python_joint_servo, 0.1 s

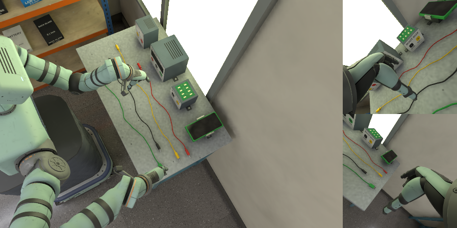R joints 44 144 -45 136 118 -30 33, 374 -395 1021, 0 1 -100, 100 0 0, 62, tips 13 -10 103, 13 89 104, 5 39 73. L joints 55 -15 -15 102 57 -163 99, 498 -22 936, -10 0 -99, -99 0 10, 61, tips 13 11 103, 13 -89 104, 5 -36 62. Torso joints 194. Base. Camera 311 -462 1971, 23 24 -94, 87 -48 9
right.servo_j([0.775, 2.521, -0.790, 2.375, 2.051, -0.516, 0.579])
right.gripper.move(0.062)
right.move_thumb(0.013, -0.010, 0.103)
right.move_index(0.013, 0.089, 0.104)
right.move_middle(0.005, 0.039, 0.073)
left.servo_j([0.968, -0.260, -0.258, 1.778, 0.992, -2.852, 1.731])
left.gripper.move(0.061)
left.move_thumb(0.013, 0.011, 0.103)
left.move_index(0.013, -0.089, 0.104)
left.move_middle(0.005, -0.036, 0.062)
torso.move(0.194)
base.move(0.000, 0.000, 0.000)

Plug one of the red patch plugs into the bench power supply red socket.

right.gripper.move(0.060)
right.move_index(0.014, 0.089, 0.104)
right.move_middle(0.005, 0.036, 0.065)
left.gripper.move(0.060)
left.move_thumb(0.013, 0.010, 0.103)
left.move_middle(0.005, -0.036, 0.063)
